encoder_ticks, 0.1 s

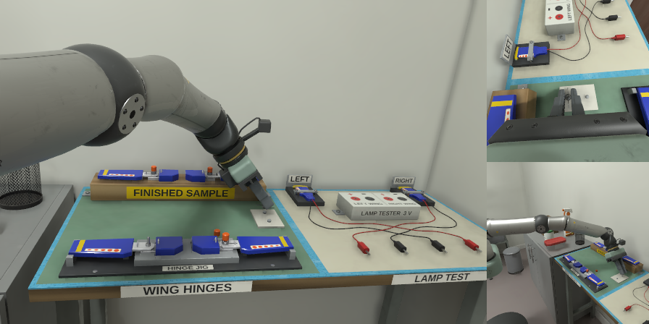R joints 31 81 15 29 -57 61 -96, 692 -476 35, 0 -62 -78, -100 0 0, 11. Torso joints 515. Base. Camera -27 -258 356, 93 -21 -30, -19 -98 9
2402,2965,2222,2380,1401,2740,954,11,515,0,0,2048

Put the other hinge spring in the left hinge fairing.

2414,2906,2234,2449,1433,2756,1032,0,515,0,0,2048
